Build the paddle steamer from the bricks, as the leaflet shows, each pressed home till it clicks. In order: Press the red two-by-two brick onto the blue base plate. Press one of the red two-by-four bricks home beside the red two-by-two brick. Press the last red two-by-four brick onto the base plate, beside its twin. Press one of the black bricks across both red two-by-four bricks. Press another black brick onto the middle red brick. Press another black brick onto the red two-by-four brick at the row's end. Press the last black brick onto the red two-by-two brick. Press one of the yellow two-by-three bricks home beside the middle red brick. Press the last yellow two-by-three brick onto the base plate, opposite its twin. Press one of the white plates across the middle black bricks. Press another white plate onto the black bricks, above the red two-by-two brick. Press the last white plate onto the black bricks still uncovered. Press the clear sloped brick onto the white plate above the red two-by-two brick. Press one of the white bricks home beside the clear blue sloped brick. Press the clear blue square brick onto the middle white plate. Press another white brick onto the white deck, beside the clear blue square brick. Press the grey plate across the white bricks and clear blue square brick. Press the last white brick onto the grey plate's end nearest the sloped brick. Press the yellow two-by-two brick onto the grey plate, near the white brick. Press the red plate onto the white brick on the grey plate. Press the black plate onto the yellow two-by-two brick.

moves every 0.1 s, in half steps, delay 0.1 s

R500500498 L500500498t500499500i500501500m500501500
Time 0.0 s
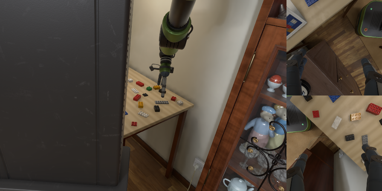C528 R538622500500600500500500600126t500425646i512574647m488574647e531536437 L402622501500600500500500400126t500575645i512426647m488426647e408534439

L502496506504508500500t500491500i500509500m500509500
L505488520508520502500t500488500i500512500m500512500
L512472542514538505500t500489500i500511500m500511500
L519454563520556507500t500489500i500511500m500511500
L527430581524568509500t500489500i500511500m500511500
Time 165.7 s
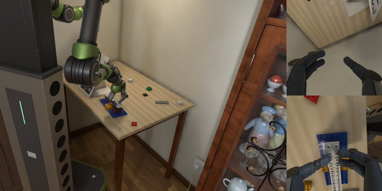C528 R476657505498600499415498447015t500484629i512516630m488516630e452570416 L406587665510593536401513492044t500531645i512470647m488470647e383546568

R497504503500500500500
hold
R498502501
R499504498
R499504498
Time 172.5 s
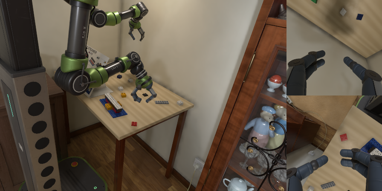C528 R514636479507599491404509525025t500478630i512520630m488520630e439582421 L502587637526593527410513541044t500531645i512470647m488470647e436546563

B500500415
B500500415
B500500416
B500500418
B500500422
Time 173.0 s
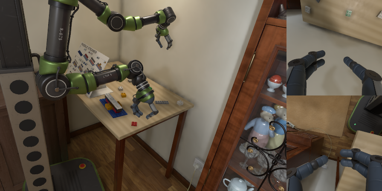C528 R513636443504599489416509554025t500478630i512520630m488520630e424582411 L551587597533593518427513567044t500531645i512470647m488470647e465546547

B500500426
B500500430
B500500435
B500500441
B500500448
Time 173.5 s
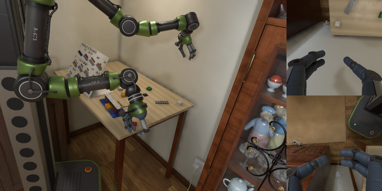C528 R504636413501599489433509574025t500478630i512520630m488520630e409582406 L581587552536593508447513584044t500531645i512470647m488470647e485546526

B500500455
B500500463
B500500470
B500500478
B500500487
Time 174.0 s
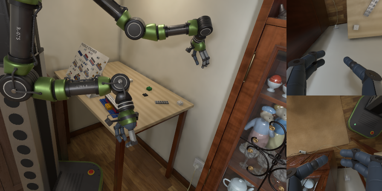C528 R495636397499599489446509584025t500478630i512520630m488520630e400582405 L593587522537593503461513591044t500531645i512470647m488470647e494546512

hold
hold
hold
E509500
E531502
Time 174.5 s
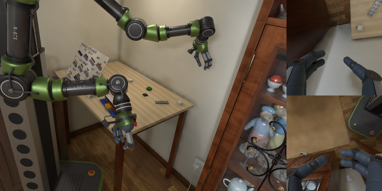C528 R493636395499599488448509585025t500478630i512520630m488520630e398582405 L594587518537593502463513592044t500531645i512470647m488470647e495546510

E563503
E597505
E624506
E642507
E646508
